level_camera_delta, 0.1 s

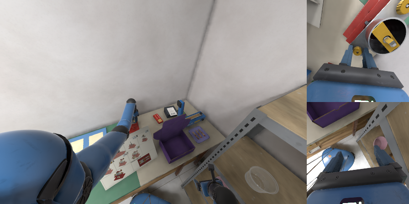R 294 726 124, 13 91 39, 98 -17 8, 94. L -180 792 614, 0 100 0, -75 0 66, 32. Base. Camera 1764, 0 67 74, 100 0 0

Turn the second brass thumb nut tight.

R500500500 L500499500500445500500 B500500500
